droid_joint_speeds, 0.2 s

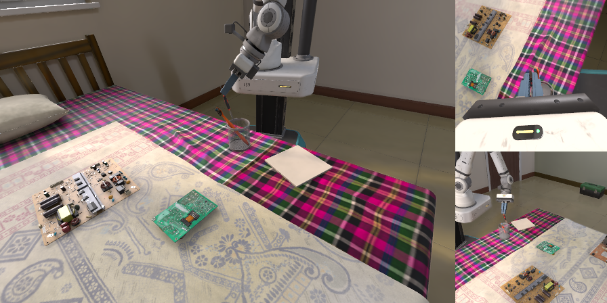R joints -18 19 141 -65 43 -22, 408 -35 226, 17 -60 -78, -98 -16 -9, 5. Torso joints 317. Camera 994 228 455, -73 -35 -59, -37 92 -8

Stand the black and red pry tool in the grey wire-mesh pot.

[-0.23, 0.10, 0.04, 0.20, 0.24, -0.34, 1.00, 0.000]
